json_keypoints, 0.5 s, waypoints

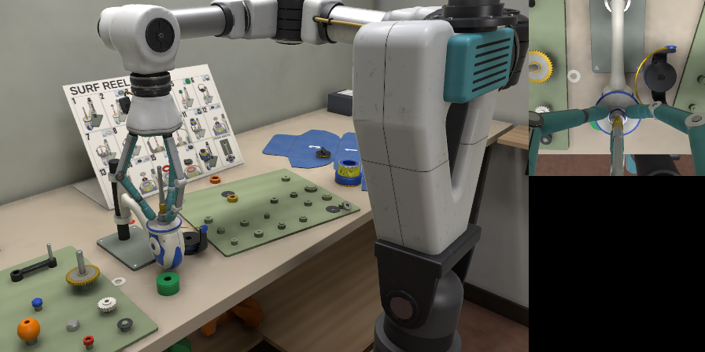R 401 155 119, -1 0 -100, -51 -86 0, 22, tips 0 -17 200, 15 9 200, -15 9 200. Camera -204 550 486, 63 -67 -39, -73 -69 1
{"arm": {"points": [402.2, 154.3, 238.8, 411.9, 172.7, 118.8, 390.7, 136.8, 118.8], "thumb": [0.0, -17.3, 199.7], "index": [15.0, 8.8, 199.6], "middle": [-14.8, 8.6, 199.8]}}

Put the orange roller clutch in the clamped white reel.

{"arm": {"points": [407.7, 141.9, 336.3, 430.0, 160.3, 216.4, 385.1, 125.5, 216.2], "thumb": [0.0, -25.0, 199.7], "index": [21.9, 12.7, 199.6], "middle": [-21.5, 12.5, 199.8]}}
